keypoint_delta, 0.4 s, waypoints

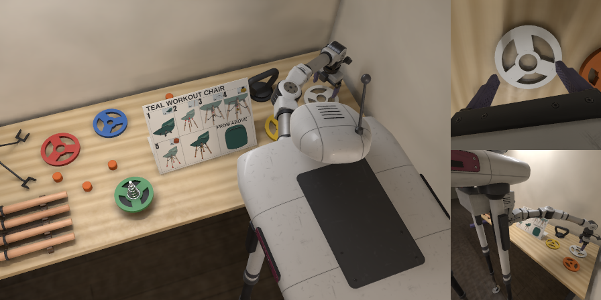R 469 1593 1344, 0 100 1, 64 1 -77, 101. Base. Camera 2395, 2 84 54, 100 -2 0

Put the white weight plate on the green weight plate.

R501532497508501497495501508 B500500500
